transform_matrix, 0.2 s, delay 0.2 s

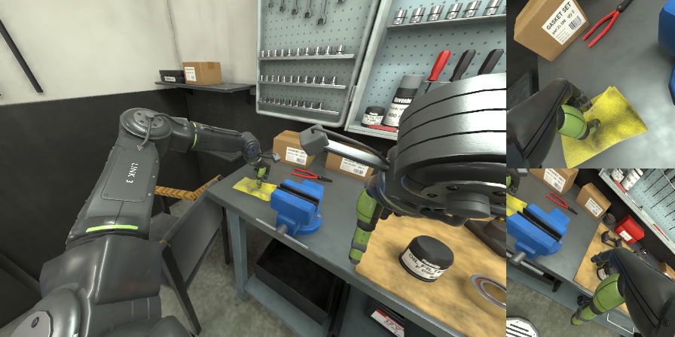R 360 23 1142, 0 0 -100, 100 0 0, 96, tips 15 -12 123, 21 106 124, 4 106 125, -13 107 122, -28 104 102. L 580 378 948, -14 0 -99, -99 -6 14, 7, tips 15 -32 124, 15 -65 126, 6 -43 72, -10 -40 64, -21 -39 58. Camera 94 56 1381, 68 51 -52, 60 -80 0
right matrix: 0.000 1.000 -0.001 0.360 1.000 0.000 -0.001 0.023 -0.001 -0.001 -1.000 1.142; gripper: 0.096; thumb: 0.015 -0.012 0.123; index: 0.021 0.106 0.124; middle: 0.004 0.106 0.125; ring: -0.013 0.107 0.122; little: -0.028 0.104 0.102
left matrix: 0.064 -0.988 -0.140 0.580 -0.998 -0.065 -0.003 0.378 -0.006 0.139 -0.990 0.948; gripper: 0.007; thumb: 0.015 -0.032 0.124; index: 0.015 -0.065 0.126; middle: 0.006 -0.043 0.072; ring: -0.010 -0.040 0.064; little: -0.021 -0.039 0.058

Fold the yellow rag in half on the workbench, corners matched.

right matrix: 0.000 1.000 -0.001 0.361 1.000 0.000 0.000 0.023 0.000 -0.001 -1.000 1.142
left matrix: 0.065 -0.988 -0.140 0.582 -0.998 -0.065 -0.003 0.378 -0.007 0.140 -0.990 0.948; gripper: 0.018; thumb: 0.015 -0.021 0.124; index: 0.015 -0.072 0.126; middle: 0.006 -0.044 0.074; ring: -0.010 -0.040 0.066; little: -0.021 -0.039 0.059
